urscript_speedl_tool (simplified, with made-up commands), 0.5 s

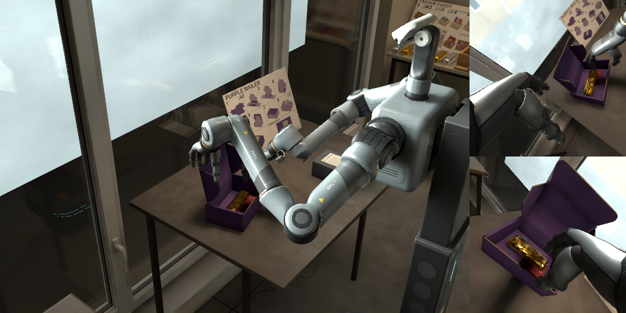R 76 1127 1666, -3 100 1, -94 -3 33, 56, tips 17 10 124, 27 83 125, 6 83 125, -16 83 121. L -81 944 1449, 1 100 -1, 43 -2 -90, 93, tips 16 8 123, 29 -102 125, 6 -101 125, -17 -101 121. Camera 1263, 0 53 85, 100 0 0

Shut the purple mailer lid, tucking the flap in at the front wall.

right: speedl(in_tool([-0.226, -0.028, -0.031, -0.05, 0.02, -0.70]), a=5)
right: rq_move(105)
right: set_thumb([0.000, 0.000, 0.000])
right: set_index([0.000, 0.000, 0.000])
right: set_middle([0.000, 0.000, 0.000])
right: set_ring([0.000, 0.000, 0.000])
left: speedl(in_tool([0.001, 0.001, 0.000, 0.00, 0.00, 0.00]), a=5)
left: rq_move(8)
left: set_thumb([0.000, 0.000, 0.000])
left: set_index([0.000, 0.000, 0.000])
left: set_middle([0.000, 0.000, 0.000])
left: set_ring([0.000, 0.000, 0.000])
